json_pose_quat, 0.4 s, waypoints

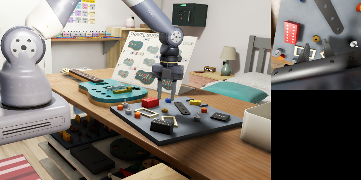R 516 -156 77, 0 0 -100, 59 -81 0, 37. Base. Camera -177 -809 354, 62 74 -26, 78 -63 4
{"arm": {"position": [0.516, -0.156, 0.077], "rotation": [0.002, -0.950, -0.311, 0.000], "gripper": 0.037}, "base": [0.000, 0.000, 0.000]}

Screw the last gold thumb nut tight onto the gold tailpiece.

{"arm": {"position": [0.514, -0.157, 0.033], "rotation": [0.000, -0.979, -0.205, 0.000]}}
